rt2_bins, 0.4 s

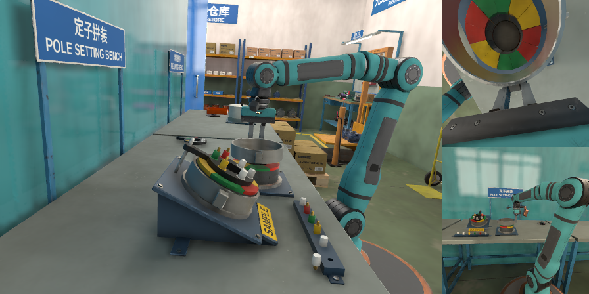R 380 241 107, 0 -1 -100, 95 31 0, 21. Base. Camera 139 1194 321, 35 -91 -23, -93 -37 6

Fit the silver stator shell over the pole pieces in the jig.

0 128 128 120 130 131 130 233 128 128 128
